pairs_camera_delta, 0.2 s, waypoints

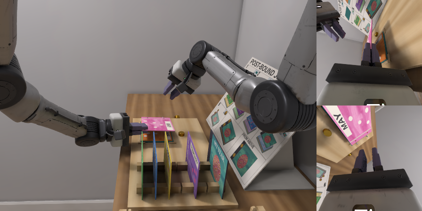R 40 -46 868, -58 58 57, -80 -53 -27, 18. L -49 73 833, 94 -3 33, -5 97 23, 2. Base. Camera 452, 3 -93 -38

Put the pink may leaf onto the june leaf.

R: position x=-2 y=+6 z=-22 rotation rx=+0.1 ry=+0.9 rz=-2.2 | L: position x=-1 y=-8 z=+15 rotation rx=-1.0 ry=-0.6 rz=+0.0 grip=-2 | base forward=+0 left=+0 turn_left=+0.0
